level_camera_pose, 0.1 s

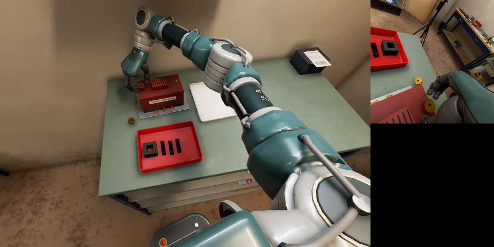R -173 484 484, -1 100 -1, -65 -1 -76, 38, tips 15 21 124, 24 73 125, 7 73 125, -10 40 66, -22 39 59. Base. Head -24 57. Camera 605, 0 84 54, 100 0 0
R457621371499600499435499424038t500500500i500500500m500500500r500500500l500500500 B500500500 E500500

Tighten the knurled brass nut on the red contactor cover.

R457621371500600500435500424024t500510500i500491500m500492500r500500499
